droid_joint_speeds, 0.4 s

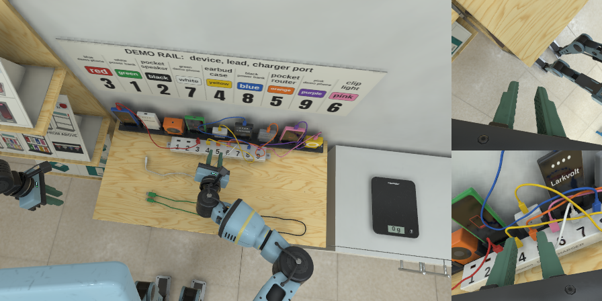R joints 85 40 -84 105 4 -65 -83, 636 -174 114, 90 1 -44, -9 -97 -22, 26. L joints 103 70 -76 115 105 -89 -14, 409 304 188, -10 -28 -95, -84 -49 23, 22. Torso joints 450. Base. Camera 343 -249 1123, 30 4 -95, 12 -99 0

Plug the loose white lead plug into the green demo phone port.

[-0.29, 0.11, 0.45, 0.30, 0.23, -0.09, 0.86, 0.76, 0.14, -0.81, -0.17, -0.11, -0.28, -0.03, 1.65, 0.80, -0.003, 0.000, 0.000, 0.000]
